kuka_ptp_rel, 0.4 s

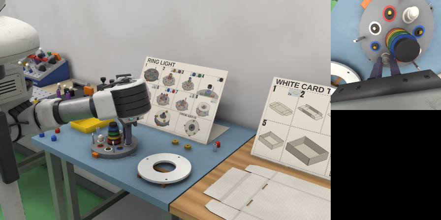R joints 69 104 -96 124 -81 77 -98, 635 -47 43, 0 0 -100, 47 88 0, 20. Torso joints 593. Base. Camera -219 -927 668, 72 58 -38, 62 -78 -2

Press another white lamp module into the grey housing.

PTP_REL {A1 0.24, A2 0.32, A3 0.58, A4 0.20, A5 0.49, A6 0.24, A7 -0.02}
GRIP(0.0)
